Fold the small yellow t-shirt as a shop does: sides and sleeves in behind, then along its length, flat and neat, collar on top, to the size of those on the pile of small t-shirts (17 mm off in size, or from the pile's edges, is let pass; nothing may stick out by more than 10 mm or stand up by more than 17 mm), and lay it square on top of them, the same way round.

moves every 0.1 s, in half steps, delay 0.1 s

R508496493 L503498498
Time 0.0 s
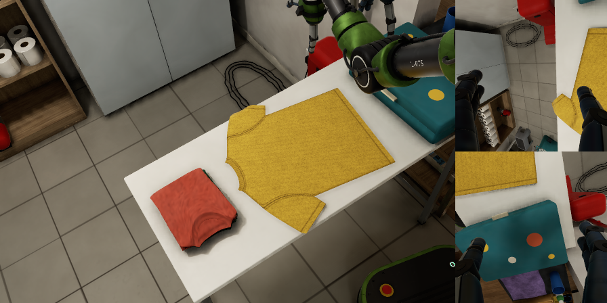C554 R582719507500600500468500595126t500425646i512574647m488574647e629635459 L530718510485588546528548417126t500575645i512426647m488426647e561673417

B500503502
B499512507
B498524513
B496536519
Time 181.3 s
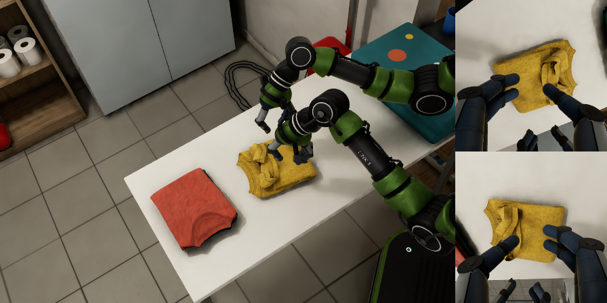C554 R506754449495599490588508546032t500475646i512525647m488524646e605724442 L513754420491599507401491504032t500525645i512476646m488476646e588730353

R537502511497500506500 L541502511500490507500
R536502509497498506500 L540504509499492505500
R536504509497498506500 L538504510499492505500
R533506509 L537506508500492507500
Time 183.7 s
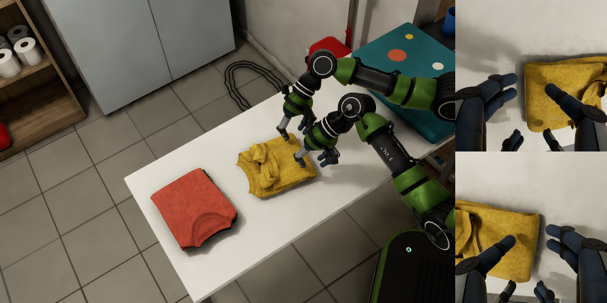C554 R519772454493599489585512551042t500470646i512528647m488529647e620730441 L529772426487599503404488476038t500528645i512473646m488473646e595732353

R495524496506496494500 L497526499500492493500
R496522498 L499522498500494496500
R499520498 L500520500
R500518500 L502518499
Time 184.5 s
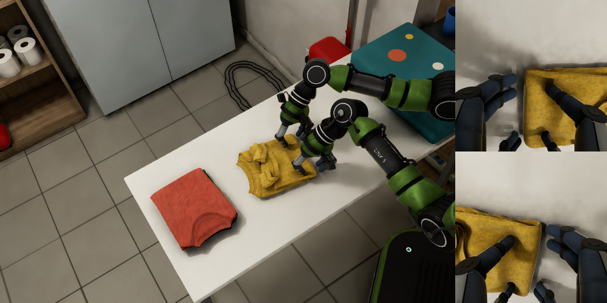C554 R518779453496600492584507553041t500470646i512528647m488529647e617730441 L529779426491600502404492472038t500528645i512473646m488473646e593731355

R501506497 L502506499
R502506499 L502506499
hold
hold
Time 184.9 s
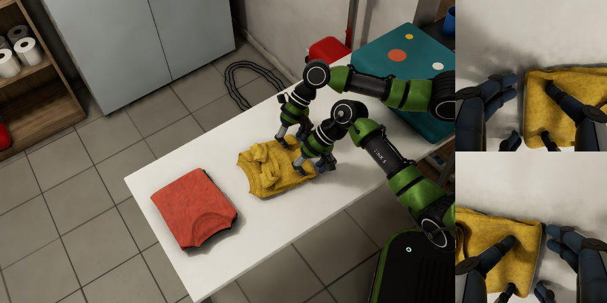C554 R518780453496600492584508553041t500471645i512528647m488529647e617730441 L529780426490600502405491472038t500528645i512473646m488473646e593731354

Rt500499500
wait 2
R499502498t500504500i500494499m500495500 L499502498t500496500i500505500m500504500
R497502495 L496502498
R494502494i500494500m500495500 L494502497t500496500
R494502494t500504500i500495500m500495500 L493502495t500496500i500505500m500504500
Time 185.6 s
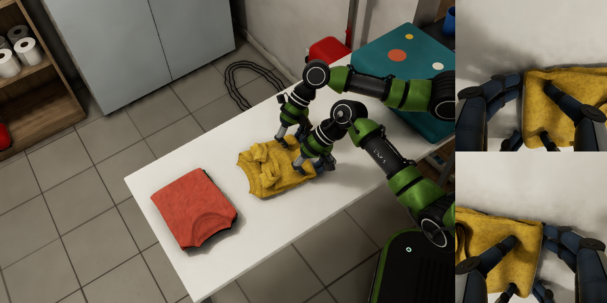C554 R518780453496600492584508553034t500473645i512524646m488525647e617729441 L528780426490599502405491471032t500525645i512477646m488476646e593731355

R494502494t500504500i500495500m500495500 Lt500496500
R494502494i500495500m500495500 L494502497t500496500i500505500m500504500
R494502494t500503501i500495500m500495500 L494502497t500496500i500505500m500504500
R496502493t500503501i500495500m500495500 L493500495i500505500
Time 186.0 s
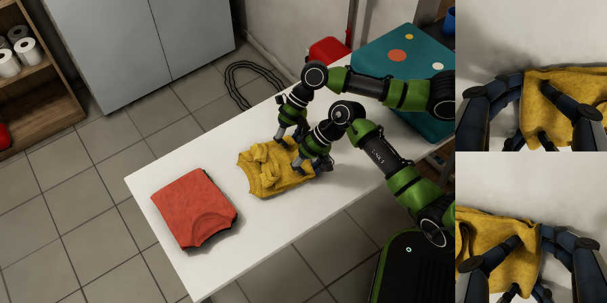C554 R516780452496600492584508553025t500478645i512519647m488520647e616729441 L527780425490600502405491472023t500521645i512482646m488480646e593731355

R496502493t500503501i500495500m500495500 L493500495t500497501i500505500m500504501
R494502494t500504501i500495500m500495500 L493502495t500497501i500505500m500504501
R494502494t500504500i500494500m500495500 L494502497t500497501i500505500m500504500
R494502494t500505500i500494500m500495500 L494502497t500496501i500505500m500506500
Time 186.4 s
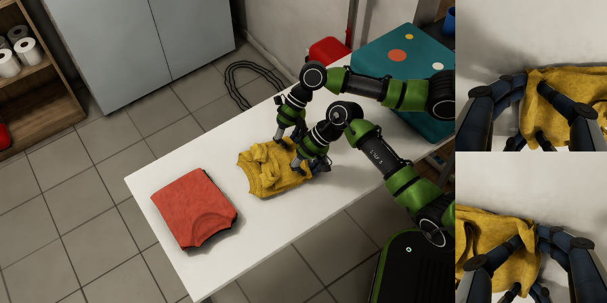C554 R515779452496600492584508553015t500482645i512514647m488515647e615729441 L526779425490600502405491472014t500516645i512486647m488484647e592731355

R494502494t500505500i500493499m500494500 L493502495t500496500i500506499m500506499
R494502494t500505500i500493499m500494499 L493502495t500495500i500507499m500506499
Rt500505500i500492499m500493499 Lt500494500i500507499m500507499
Rt500500499i500492499m500493499 Lt500500499i500507499
